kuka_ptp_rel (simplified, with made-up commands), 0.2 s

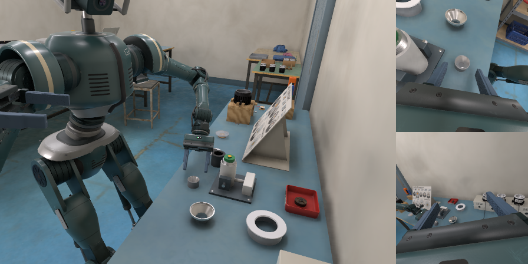R joints 3 34 59 135 -75 84 -20, 336 -337 401, 77 63 -7, 63 -77 5, 110. L joints 34 68 -69 125 -112 30 -18, 358 134 52, 29 -67 -68, -92 -40 0, 66. Torso joints 372. Base. Camera 763 -585 566, -45 79 -41, 86 51 5

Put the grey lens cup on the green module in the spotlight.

L: PTP_REL {A1 -0.07, A2 -0.63, A3 -0.06, A4 -0.42, A5 -0.49, A6 0.10, A7 0.26}
